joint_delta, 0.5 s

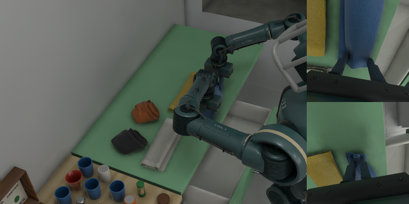R joints 90 35 -105 77 -87 75 -60, 545 -215 806, 0 0 -100, -98 -21 0, 13. L joints 88 5 -104 76 92 -76 -7, 477 -26 802, 0 1 -100, -98 -22 0, 52. Torso joints 322. Base. Camera -313 1068 2174, 51 -52 -68, -76 -64 -8

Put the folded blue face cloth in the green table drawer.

R499500500499500500499494 L518508515516511480505500 B500500500
